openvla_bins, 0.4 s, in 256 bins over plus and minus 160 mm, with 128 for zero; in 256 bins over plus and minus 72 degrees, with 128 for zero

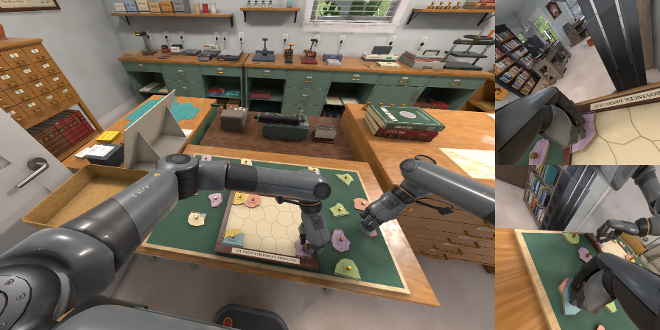R 452 220 606, 0 71 70, -93 25 -26, 6, tips 17 35 124, 25 58 124, 6 56 125, -13 40 67. L 190 263 546, -2 73 68, -31 -65 69, 1, tips 17 -35 123, 24 -56 125, 6 -50 123, -14 -43 56. Base. Camera 1441, 0 -71 -71

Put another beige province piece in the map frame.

128 128 128 128 128 128 0 129 132 127 128 127 128 128 126 127 128 128 128 129 130 129 128 128 128 0 129 126 127 128 128 128 128 128 128 128 128 128 128 128 128
